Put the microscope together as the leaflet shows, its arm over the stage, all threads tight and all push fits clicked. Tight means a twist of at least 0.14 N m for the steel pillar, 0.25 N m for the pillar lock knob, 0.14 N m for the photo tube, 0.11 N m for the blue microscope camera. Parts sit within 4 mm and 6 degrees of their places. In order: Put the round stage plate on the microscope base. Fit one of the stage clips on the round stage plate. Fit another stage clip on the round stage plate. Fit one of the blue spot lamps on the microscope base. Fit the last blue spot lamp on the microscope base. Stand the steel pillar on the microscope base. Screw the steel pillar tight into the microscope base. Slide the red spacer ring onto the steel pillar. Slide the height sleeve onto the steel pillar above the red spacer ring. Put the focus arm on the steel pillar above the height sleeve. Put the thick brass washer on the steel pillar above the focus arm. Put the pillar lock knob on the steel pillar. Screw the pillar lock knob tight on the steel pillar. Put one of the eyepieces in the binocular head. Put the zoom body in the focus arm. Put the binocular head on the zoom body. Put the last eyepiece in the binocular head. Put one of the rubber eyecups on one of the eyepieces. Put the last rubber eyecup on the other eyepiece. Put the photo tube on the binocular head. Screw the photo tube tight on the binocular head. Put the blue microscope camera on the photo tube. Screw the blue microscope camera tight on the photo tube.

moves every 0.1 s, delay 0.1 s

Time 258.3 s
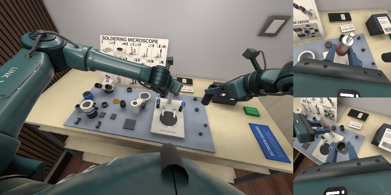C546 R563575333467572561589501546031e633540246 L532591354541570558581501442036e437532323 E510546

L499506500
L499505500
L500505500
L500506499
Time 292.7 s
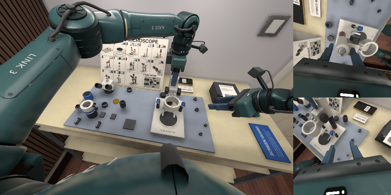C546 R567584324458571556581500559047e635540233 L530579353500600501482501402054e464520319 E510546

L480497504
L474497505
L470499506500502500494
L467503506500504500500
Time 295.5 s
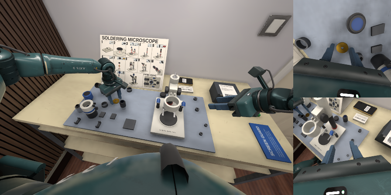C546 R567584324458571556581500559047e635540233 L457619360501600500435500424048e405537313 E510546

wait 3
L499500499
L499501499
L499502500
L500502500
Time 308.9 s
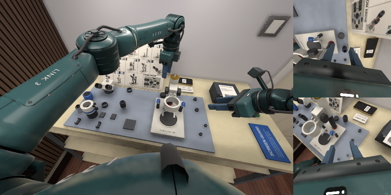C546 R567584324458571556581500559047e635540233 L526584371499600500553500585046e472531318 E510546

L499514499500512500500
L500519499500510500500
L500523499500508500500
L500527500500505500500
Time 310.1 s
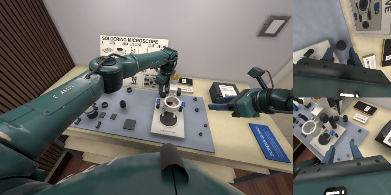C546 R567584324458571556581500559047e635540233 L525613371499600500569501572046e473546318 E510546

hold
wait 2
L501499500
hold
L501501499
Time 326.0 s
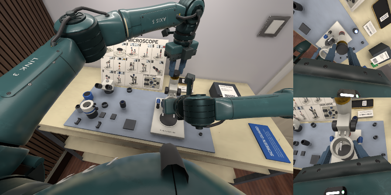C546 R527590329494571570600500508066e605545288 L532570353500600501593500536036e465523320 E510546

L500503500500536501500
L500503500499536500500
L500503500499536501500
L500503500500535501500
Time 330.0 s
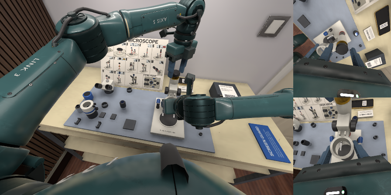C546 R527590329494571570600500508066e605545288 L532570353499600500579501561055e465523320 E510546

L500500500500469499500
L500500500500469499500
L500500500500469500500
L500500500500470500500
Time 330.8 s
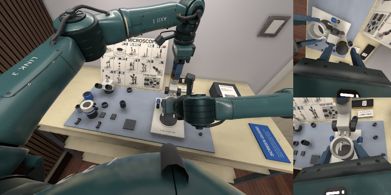C546 R527590329494571570600500508066e605545288 L532570353500600500498500600055e465522319 E510546

L500500500500469500500
L500500500500469500500
L500500500500469500500
L500500500500469500500
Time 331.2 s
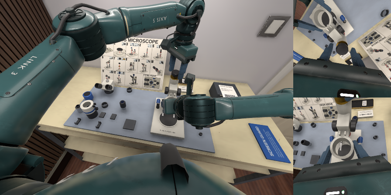C546 R527590329494571570600500508066e605545288 L532570353500600500453500588055e465522319 E510546

L500500500500470500500
L500500500500475500500
L500500500500487500500
hold
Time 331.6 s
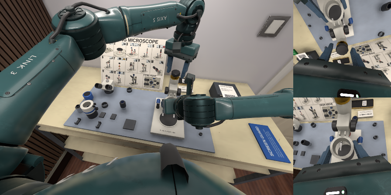C546 R527590329494571570600500508066e605545288 L532570353500600499420500561055e465521319 E510546

hold
hold
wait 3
L500500500500500500493
hold
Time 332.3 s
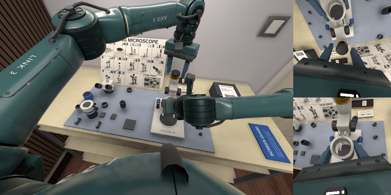C546 R527590329494571570600500508066e605545288 L532570353500600499419500558055e465521319 E510546

L500500500500500500493
L500500500500500500493
L500500500500500500493
L500500500500500500493
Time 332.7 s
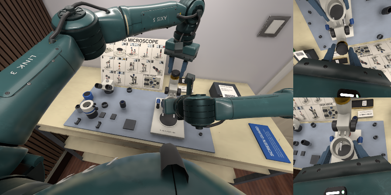C546 R527590329494571570600500508066e605545288 L532570353500600499419500558038e465521319 E510546

L500500500500500500493
hold
hold
L500500500500500500493
L500500500500500500504
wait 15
L500500500500508500500
L500500500500523500500
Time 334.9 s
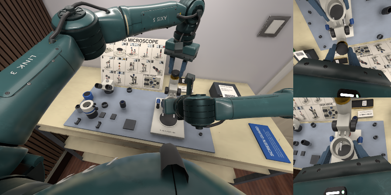C546 R527590329494571570600500508066e605545288 L532570353500600499419500558036e465521319 E510546

L500500500500535500500
L500500500500539500500
L500500500500540500500
L500500500500540500500
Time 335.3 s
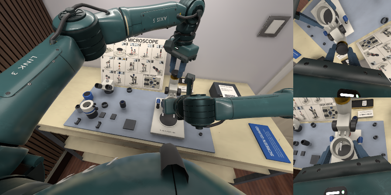C546 R527590329494571570600500508066e605545288 L532570353500600500452500588036e465522319 E510546

L500500500500540500500
L500500500500540500500
L500500500500540500500
L500500500500540500500
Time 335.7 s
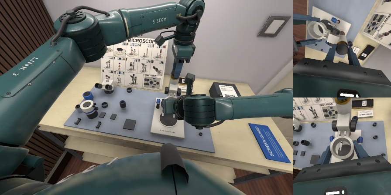C546 R527590329494571570600500508066e605545288 L532570353499600500510500599036e465523320 E510546

L500500500500540500500
L500499500500540500500
L500499500500540500500
L500499500500540500500
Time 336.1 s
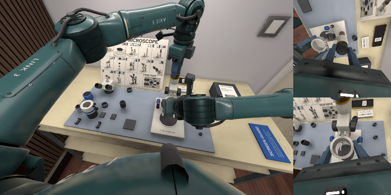C546 R527590329494571570600500508066e605545288 L532570353499600500564500577036e465524320 E510546

L500499500500539500500
L500499500500540500500
L500499500500540500500
L500499500500540500500
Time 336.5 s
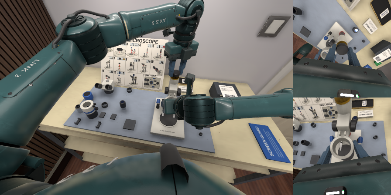C546 R527590329494571570600500508066e605545288 L532570353500600500596500527036e465524320 E510546

L500499500500540500500
L500499500500540501500
L500499500500540501500
L500499500500532500500
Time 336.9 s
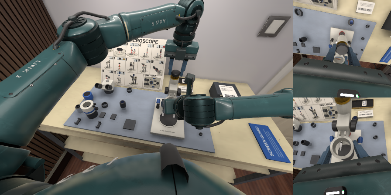C546 R527590329494571570600500508066e605545288 L532570353500600501595500468036e465525320 E510546

L500499500500517500500
hold
hold
L500500500500500500519
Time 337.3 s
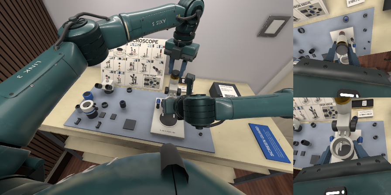C546 R527590329494571570600500508066e605545288 L532570353500600500581500441036e465526320 E510546

hold
hold
hold
hold
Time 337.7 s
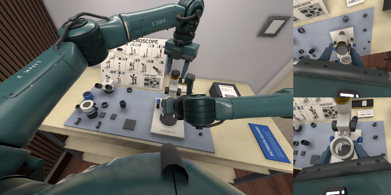C546 R527590329494571570600500508066e605545288 L532570353500600500581500441055e465526320 E510546

hold
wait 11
L500500500500494500500
L500500500500482500500
L500500500500473500500
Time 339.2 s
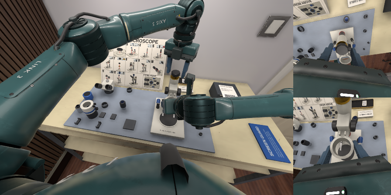C546 R527590329494571570600500508066e605545288 L532570353500600500585500447055e465526320 E510546

L500500500500470500500
L500500500500469500500
L500500500500469500500
L500500500500469500500
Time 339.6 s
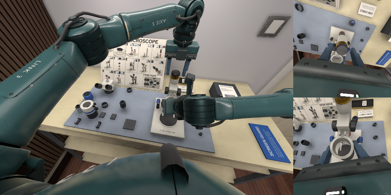C546 R527590329494571570600500508066e605545288 L532570353500600500599500490055e465525320 E510546

L500500500500469500500
L500499500500469500500
L500499500500469500500
L500500500500469500500
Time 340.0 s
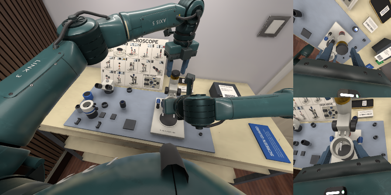C546 R527590329494571570600500508066e605545288 L532570353500600500593500536055e465525320 E510546

L500501500500469500500
L500500500501470500500
L500500500501470500500
L500500500500469500500
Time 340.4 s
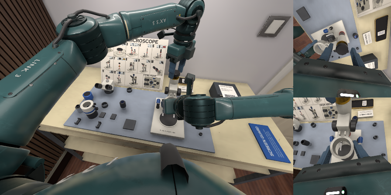C546 R527590329494571570600500508066e605545288 L532570353499600501568500574055e465524320 E510546

L500500500500469499500
L500500500500469500500
L499500500500469500500
L500500499500469500500
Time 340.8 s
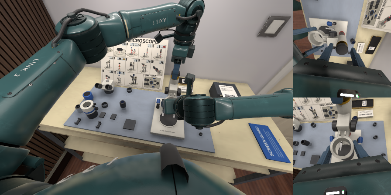C546 R527590329494571570600500508066e605545288 L532570353499600500527500596055e465524320 E510546

L500500500500469500500
L500500500500469500500
L500500500500470500500
L500500500500470500500
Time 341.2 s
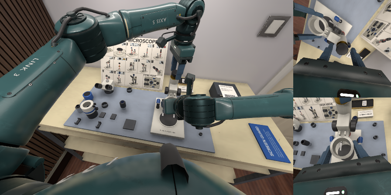C546 R527590329494571570600500508066e605545288 L532570353499600500481500598055e465523320 E510546

L500500500500469500500
L500500500500469500500
L500500500500469500500
L500500500500469500500
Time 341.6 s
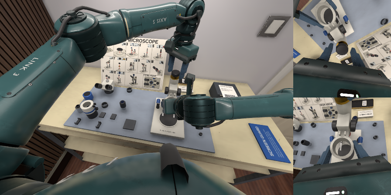C546 R527590329494571570600500508066e605545288 L532570353500600500439500579055e465523320 E510546

L500500500500475500500
L500500500500487500500
hold
hold
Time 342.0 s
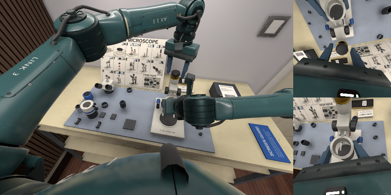C546 R527590329494571570600500508066e605545288 L532570353500600499419500558055e465522319 E510546

hold
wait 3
L500500500500500500493
hold
L500500500500500500493
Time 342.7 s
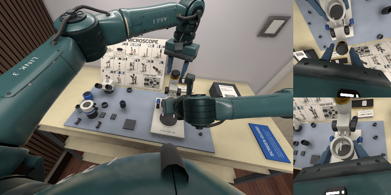C546 R527590329494571570600500508066e605545288 L532570353500600500419500558048e465522319 E510546

hold
L500500500500500500493
hold
L500500500501500500493
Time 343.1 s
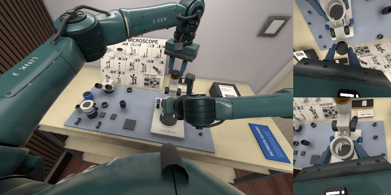C546 R527590329494571570600500508066e605545288 L532570353500600500419500558037e465522319 E510546

hold
L500500500500500500493
L500500500500500500504
hold
hold
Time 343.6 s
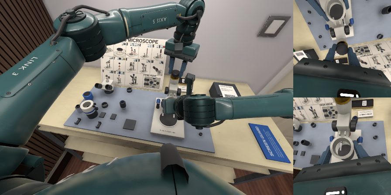C546 R527590329494571570600500508066e605545288 L532570353500600500419500558036e465522319 E510546

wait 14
L500500500500508500500
L500500500500523500500
L500500500500535500500
L500500500500540500500
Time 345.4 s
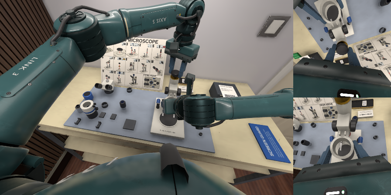C546 R527590329494571570600500508066e605545288 L532570353500600500434500575036e465523320 E510546

L500500500500540500500
L500500500500540500500
L500500500500540500500
L500500500500540500500
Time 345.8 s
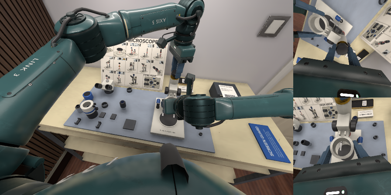C546 R527590329494571570600500508066e605545288 L532570353500600500488500599036e465523320 E510546

L500500500500540501500
L500500500500540501500
L500499500500540500500
L500499500500539500500
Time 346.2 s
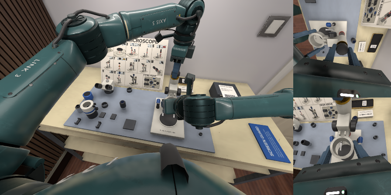C546 R527590329494571570600500508066e605545288 L532570353499600500546500589036e465524320 E510546

L500499500500540500500
L500499500500540500500
L500499500500540500500
L500499500500540500500
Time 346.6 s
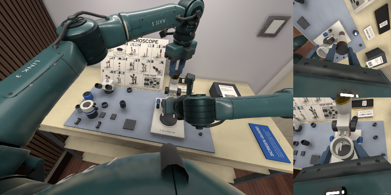C546 R527590329494571570600500508066e605545288 L532570353500600501588500548036e465525320 E510546

L500499500500540500500
L500499500500540501500
L500499500500540501500
L500499500500540500500
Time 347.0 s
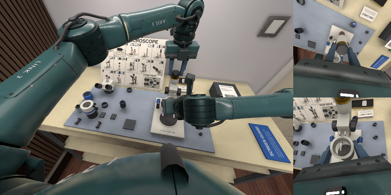C546 R527590329494571570600500508066e605545288 L532570353500600501599500489036e465526320 E510546

L500499500500540500500
L500499500500532501500
L500499500500516501500
hold
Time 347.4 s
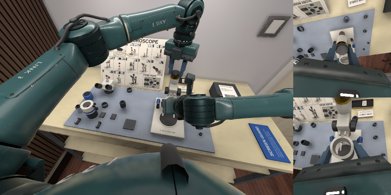C546 R527590329494571570600500508066e605545288 L532570353500600500582500442036e465526320 E510546

hold
L500500500500500500519
hold
hold
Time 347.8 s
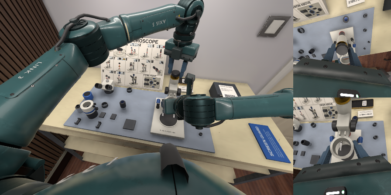C546 R527590329494571570600500508066e605545288 L532570353500600500581500442046e465526320 E510546

hold
hold
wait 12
L500500500500494500500
L500500500500482500500
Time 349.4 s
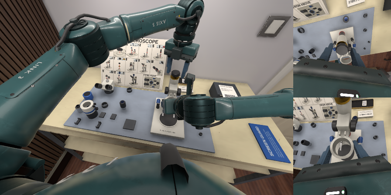C546 R527590329494571570600500508066e605545288 L532570353500600500581500442055e465526320 E510546

L500500500500473500500
L500500500500470500500
L500500500500469500500
L500500500500469500500
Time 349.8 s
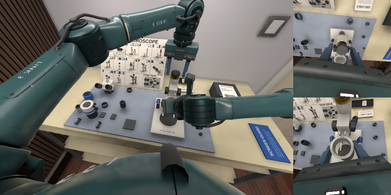C546 R527590329494571570600500508066e605545288 L532570353500600500596500473055e465526320 E510546

L500500500500469500500
L500500500500469500500
L499500500500469500500
L499500500500469500500
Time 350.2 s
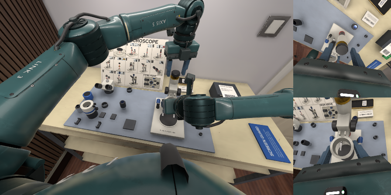C546 R527590329494571570600500508066e605545288 L532570353500600500598500519055e465526320 E510546

L500500500500469500500
L501500500500469500500
L501500500500470500500
L500499500500470500500
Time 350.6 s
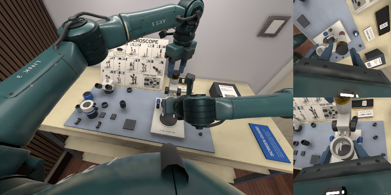C546 R527590329494571570600500508066e605545288 L532570353500600500579500562055e465525320 E510546

L499499500501469500500
L500500500501469500500
L500500500500469500500
L500500500500469500500
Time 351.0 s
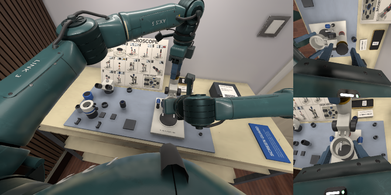C546 R527590329494571570600500508066e605545288 L532570353500600501543500590055e465525320 E510546

L500500500500469500500
L500500500500470500500
L501500500500469500500
L501500500500469500500
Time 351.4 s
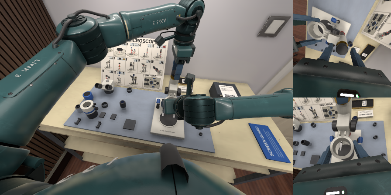C546 R527590329494571570600500508066e605545288 L532570353499600500498500600055e465524320 E510546

L500500500500469500500
L499500500500470500500
L499500500500470500500
L500500500501469500500
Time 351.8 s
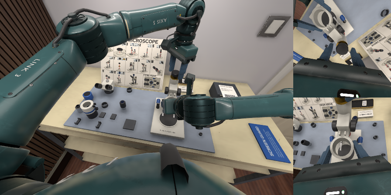C546 R527590329494571570600500508066e605545288 L532570353499600500454500589055e465524320 E510546

L500500500501469500500
L500500500500475500500
L500500500500487499500
hold
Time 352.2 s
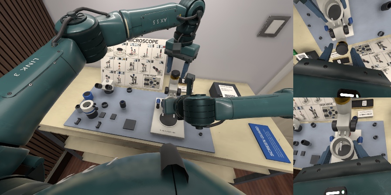C546 R527590329494571570600500508066e605545288 L532570353499600500421499561055e465523320 E510546

L500500500500500500500
hold
hold
hold
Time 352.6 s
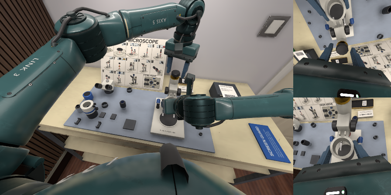C546 R527590329494571570600500508066e605545288 L532570353500600500419500558055e465523320 E510546

hold
L500500500500500500493
hold
L500500500500500500493
L500500500500500500493
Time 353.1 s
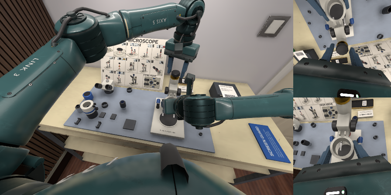C546 R527590329494571570600500508066e605545288 L532570353500600500419500558045e465523320 E510546

L500500500500500500493
L500500500500500500493
L500500500500500500493
hold
